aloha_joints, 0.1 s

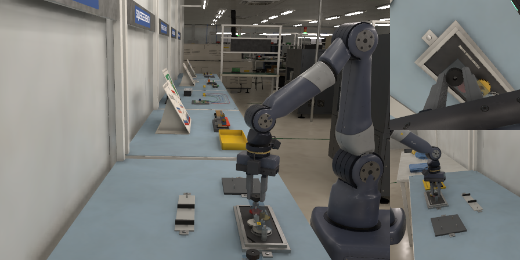R joints -18 13 110 -1 57 -50, 361 93 68, 0 -1 -100, -93 37 0, 27. Torso joints 434. Camera 454 1160 481, 8 -97 -21, -100 -8 2
[-0.307, 0.224, 1.927, -0.013, 0.998, -0.874, 0.24, 0.434]

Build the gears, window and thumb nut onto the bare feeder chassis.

[-0.311, 0.230, 1.921, -0.017, 1.004, -0.380, 0.00, 0.434]
